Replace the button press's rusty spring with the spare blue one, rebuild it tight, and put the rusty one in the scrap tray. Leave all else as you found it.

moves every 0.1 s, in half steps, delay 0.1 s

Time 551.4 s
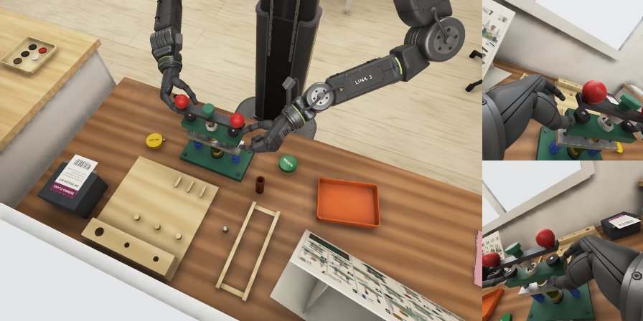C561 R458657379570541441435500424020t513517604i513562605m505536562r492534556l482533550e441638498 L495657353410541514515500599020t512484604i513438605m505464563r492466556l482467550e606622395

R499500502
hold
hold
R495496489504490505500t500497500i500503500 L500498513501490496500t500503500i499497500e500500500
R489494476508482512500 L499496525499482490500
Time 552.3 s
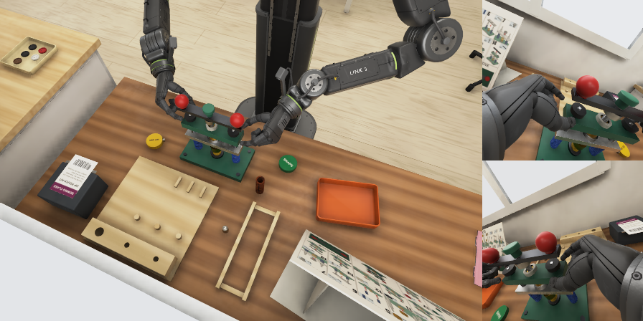C561 R457657374573549452445499416024t513514604i513565605m505536562r492534556l482533550e430634490 L495657357412547502502500600024t512486604i512435605m505464563r492466556l482467550e606624397

R519496486507484510500 L472496512501470483500
L472498504500474485500
R504498499 L478498502
hold
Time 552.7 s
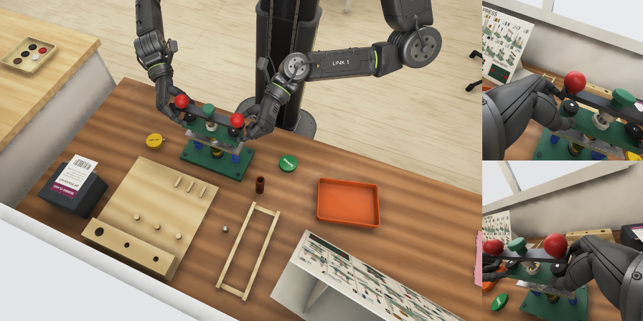C561 R459657371574557463455500411024t513514604i513565605m505536562r492534556l482533550e426632483 L491657359418556487484500599025t512486604i512435605m505464563r492466556l482467550e598630399

L496498501499496498500
Rt500503500i500498500 Lt500497500i500502500
Rt500509500i500493500 Lt500491500i500508500
Rt500511500i500489500 Lt501489500i501511500
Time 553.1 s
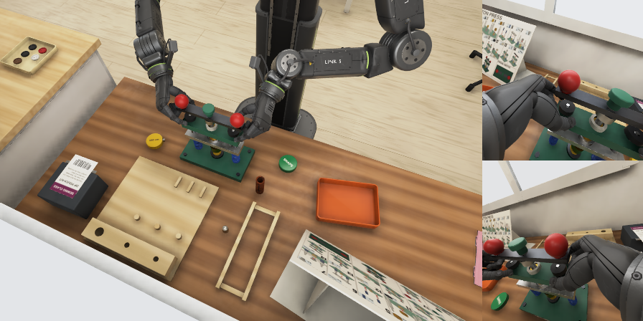C561 R459656371574557463455500411023t513514604i513564605m505536562r492534556l482533550e426632483 L490657359420558483480500598024t512486604i512435605m505464563r492466556l482467550e595632400

Rt501508499i501492499m500500499r500500499 Lt501495500i501504500m500500499
Rt502520494i503481494m500500498r500500498l501500498 Lt501484496i502515496m500500498r500500498l500500498
Rt504532486i505470486m500500497r500500497 Lt503471489i504527489m500500497
R502498501500502500500t504534484i505467484 L501498502500502500500t505465483i506533483m500500497r500500497l501500498
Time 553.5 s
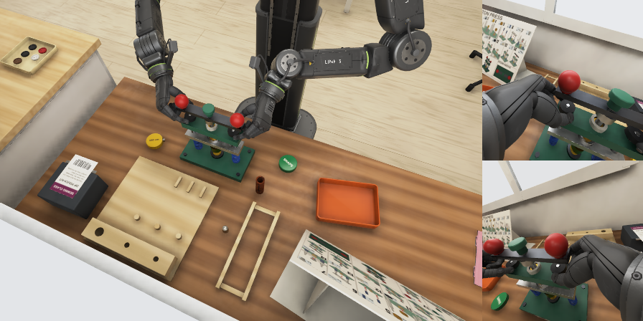C561 R459657371574557463455500411012t513523604i514557605m505536561r492534554l482533549e426632483 L490657358420558483480500598013t512478604i513442605m505463561r492466555l482467549e595632400

R503498503500512500500t504535483i505466483m500500497r500500498l500500498 L502498499500514500500t505466484i505532484m500500497l501499498
R506498505500524500500r500500498 L501498498500526500500t505465483i504534482m500500497r500500498e526468467
R506498505500534500500m500500497r500500498l500500498 L503498495500536500500i506534483r500500498l500500498
R506498505500540500500r500500498l500500498 L503500495500540500500m500500497r500500498l500500498
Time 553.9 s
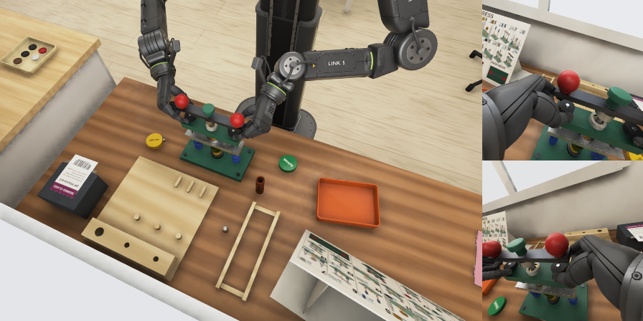C561 R459656372571557458448500414010t512524604i513558605m505537558r492534552l482533546e429634484 L490657358419558491489500599011t512477604i513443605m506463557r492466552l483467547e596630398

R504498505500542500500 L501498496500542500500r500500498
R504500505500544500500m500500498r500500498l500501498 L501498496500542500500
R504500505499544502500e624532511 L501498496501542502500m500500498r500500498l500500498
R504500505499542502500e617522507 L501498498501542502500
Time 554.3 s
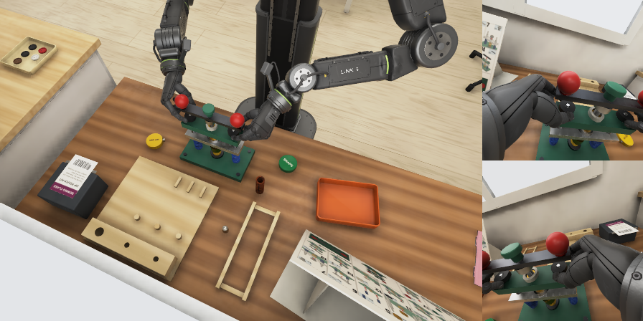C561 R460656372559557443430500429010t512524604i513558605m505537555r492534549l482534544e447642488 L490657358419558510512501599011t514477604i512444605m506463555r492466550l482467545e601623391

R504500505500542500500m500501498r499501499l500501499e607514502 L499498498502542499500
R503498503500540500500e596508499 L499498498502538499500m500499499r500499499l500499499
R503498503500530500500 L499498498500528500500
Rt504526489i504473489 Lt502472488i505526489
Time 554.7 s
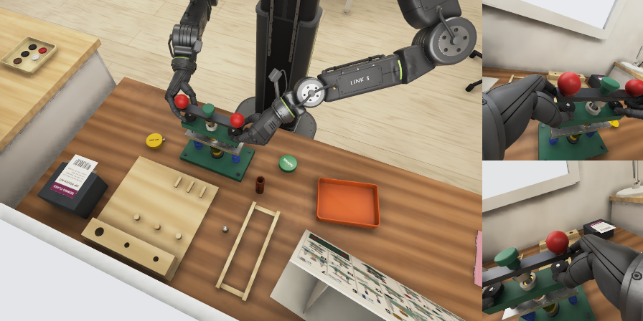C561 R460657372544557431415500447011t512524604i514558605m505537553r491534548l482535543e465645489 L490657358423557528534500594011t514477604i512444605m506463553r492466548l482466543e602614383

Rt501509498i501490498 Lt500490498i502509498
Rt500499500i501500500m500500501 Lt499500500i500499500m500501501r500501501l500501500
Rt500499500i501501500 Lt499501500i500499500
Rt500499500i501502500 Lt500501499i500498500
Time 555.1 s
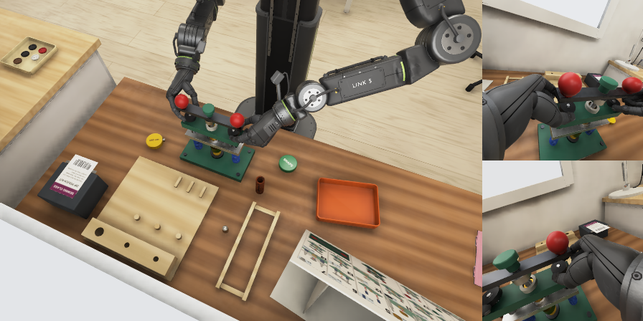C561 R460656372541557429413500451014t512522604i513559605m505537553r491534548l482535543e470645489 L490657358424557531538501592014t514479605i512442605m506463553r492466548l482466543e602611380

Rt500499500i500502500 L501498502t500502499i500498500
Rt500494500i500505500m500499501r500500501l500499501 Lt500506499i500495500m500500501r500500501l500500501
Rt501489500i500508500m500499504r500500503l500499503 Lt499509500i500491500m500500504r500500502l501501504
Rt501491500i500506500m500500505 Lt499507500i500493500m500500505r499499504l500500503
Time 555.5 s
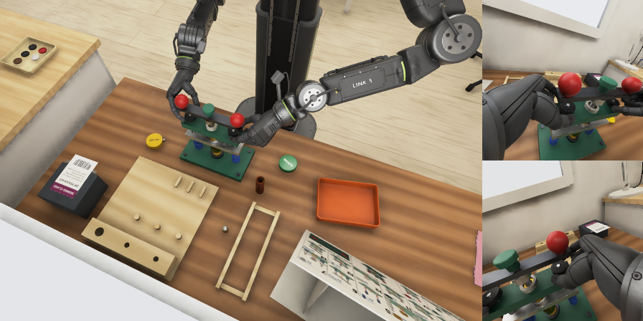C561 R460656372540557429413500451019t512518604i513563605m505537554r491534549l482535544e470645489 L490657358424557531539501592020t514483604i512438605m506463554r492467549l482467544e602611380

Rt501496500i500502500m500500505r500501504l501498503 Li500498500m500500505r499500504l500500502
R499500502498498501500t500504500i499497500m500500505r500499505l501499505 L501500504500498500500t499496500i500503500m500500505r500500504l500500504
R493500506495492497500i499495500r500499504e451496510 L507500502502492506500i500505501r500500503
R490500507492482494500t500502500i500499500 L514500504504482513500t500495500i501504500
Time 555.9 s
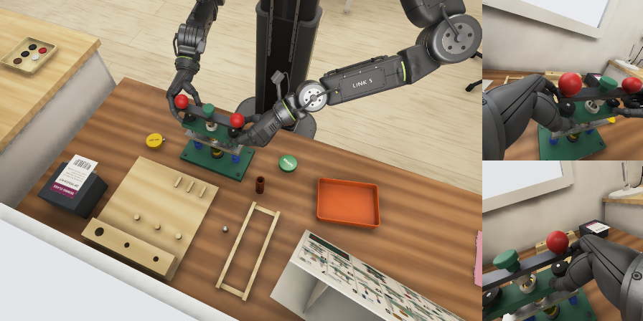C561 R460657372541557429413500450024t513514604i513566605m505536561r491534554l482533549e470645489 L490657358424557531538501592024t513486604i512435605m506464561r492466554l482467548e602611380

R484502511489474491500t501510499i501490499m500500499r500501500l500500499 L520502504506474519500t501484497i502515497m500500499r500500499l500500499
R483502511486468489500t500501500i500498500m500500501r500500501l500499500 L524502503507470523500t500497500i500504499m499500500r500500501l501500500
R481502514486466487500t501510498i501489498m500500499r500500499l500500499 L526504503507470523500t500503501i500497501l500500501
R479500513486466487500t499497500i499503500m500500501r500500501l500500501 L523504501504474520500i499493502m500500501r500500501
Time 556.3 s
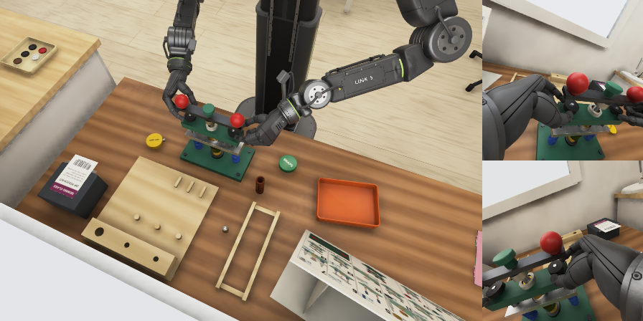C561 R458657373554550432421500438016t513519604i513560605m505536562r492534555l482532550e455643492 L493657358415548522525501597011t513477603i513443604m505464562r492466555l482467549e605618390

R481502512488470487500 L517504501502482514500i500496501
R483502511489474491500
R488500508492482494500
R492500507
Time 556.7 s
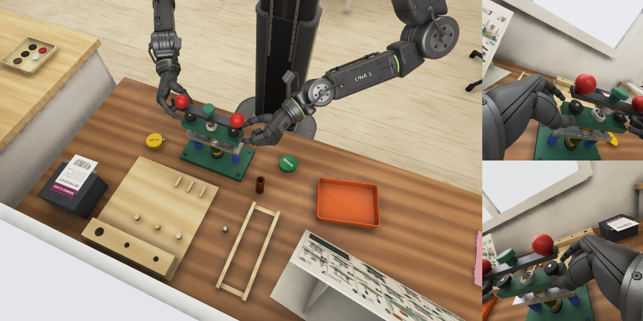C561 R456657375568542439433500426019t512517604i512562605m505536562r492534556l482533550e435636493 L495657357410541514516501599020t513483605i513437606m505464562r492466556l482467550e607625401

Rr500500499 L501498502500498500500
hold
hold
hold
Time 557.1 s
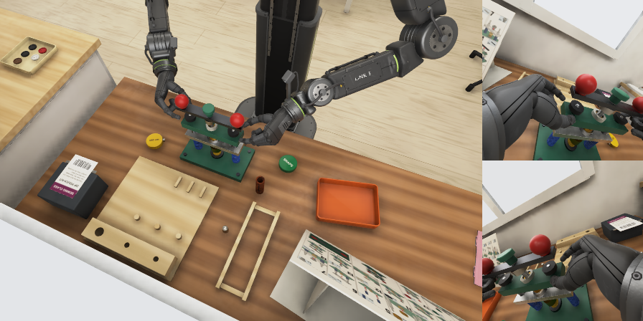C561 R455657375569540440435499424020t512517604i512562605m505536562r492534555l482533550e430633493 L495657357410541513515501599020t513483605i513437606m505464562r492466556l482467550e606626402

hold
hold
R502500499
L501500502
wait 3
R501496498504490505500t500497500i500503500
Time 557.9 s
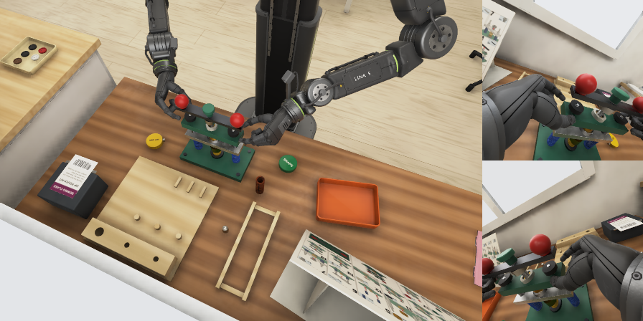C561 R455657375569540440435499424020t512517604i512562605m505536562r492534555l482533550e430633493 L495657357410541513515501599020t513483605i513437606m505464562r492466556l482467550e606626402

R500494492508480512500
R504494486511472517500
R508496483514470521500
R518496484514472519500
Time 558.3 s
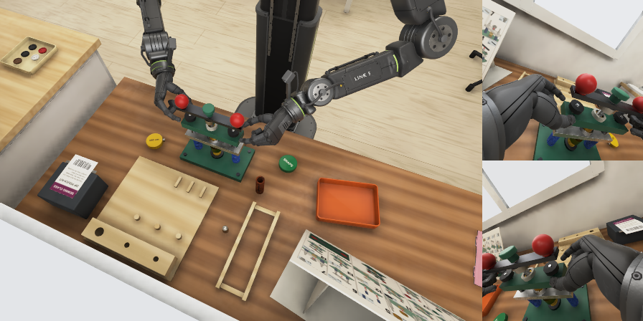C561 R456657374572546448442499419024t512514604i512565605m505536562r492534555l482533550e422629488 L495657357410541513515501599020t513483605i513437606m505464562r492466556l482467550e606626402

R523496487511476517500
R521496492508484512500
hold
hold
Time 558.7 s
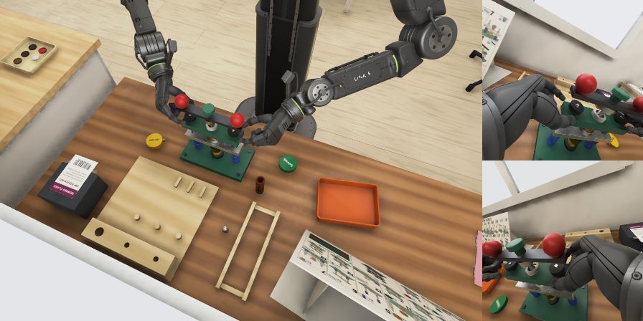C561 R459657372573556462454500411024t512514604i512565605m505536562r492534555l482533550e415623480 L495657357410541513515500599020t513483605i513437606m505464562r492466556l482467550e606626402

R502498501500498500500t500503500i500498500
Rt500509500i500492500
Rt500511500i500489500
Rt501508499i501492499m500500499l500500499
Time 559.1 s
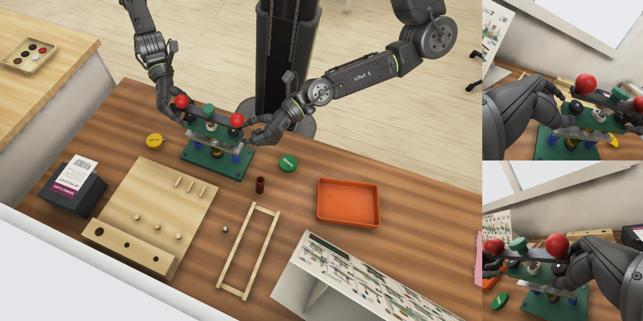C561 R459656371573557463455500410020t512517604i512562605m505536562r492534555l482533550e414622479 L495657357410541513515501599020t513483605i513437606m505464562r492466556l482467550e606626402

R501500502t502519494i503481494m500500498r500500498l501500498
Rt504531486i506469486m500500497
R501498502500502500500t504533485i505467484m500500497r500500498l501500498
R503498503500512500500t504534484i506466483m500500497r500500498l501500498
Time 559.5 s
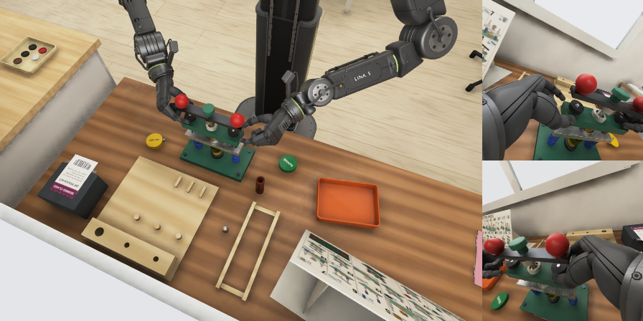C561 R459657371574557463456500410011t512523604i513558605m505536560r492534554l482533549e414622479 L495657357410541513515501599020t513483605i513437606m505464562r492466556l482467550e606626402

R503498503500526500500m500500497r500500498
R506498505500536500500r500500498l500500498
R504498505500542500500t505534483m500500497r500500498l500500498
R504498505498542501500
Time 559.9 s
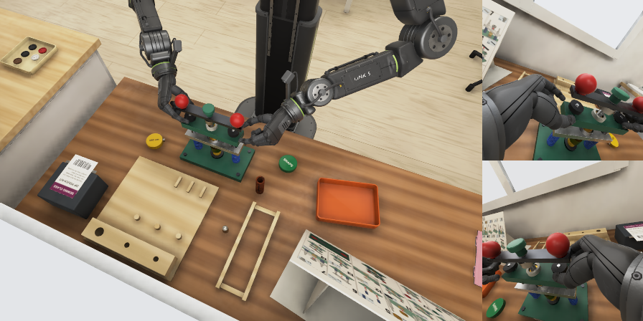C561 R460657371569557456446500416011t512524604i513557605m505536557r492534552l483533547e421629483 L495657357410541513515500599020t513483605i513437606m505464562r492466556l482467550e606626402

R504500505498544501500t506534484m500500498r500500498l500501498
R504500505498544501500
R504498505500544500500m500501498r500501498e619544515
R506498505500542500500
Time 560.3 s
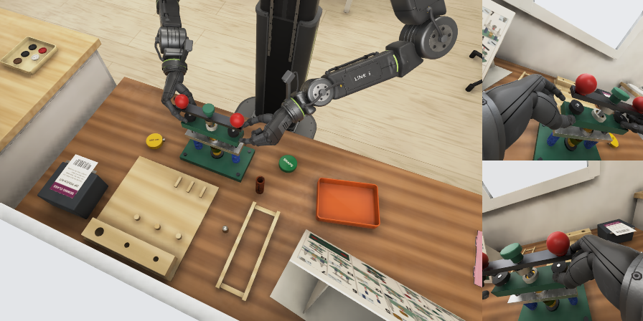C561 R460657372557557441428500431011t512524604i513558605m505536554r492534549l482534544e440639488 L495657357410541513515501599020t513483605i513437606m505464562r492466556l482467550e606626402

R504498505500540500500
R503498503498530501500
Rt505527489i504473489r500501499l500501499
Rt502510498i501490498r500500499l500501500
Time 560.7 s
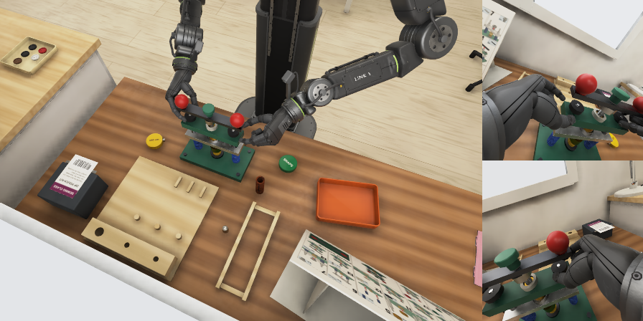C561 R460657372543557430415500448011t512524604i514558605m505537553r492534548l482534544e457644490 L495657357410541513515500599020t513483605i513437606m505464562r492466556l482467550e606626402

Rt500499500i501500500r500499500l500500501
R499500502t500499500i501501500r500499501l500499501
Rt500499500i500502500
Rt500499500i500502500
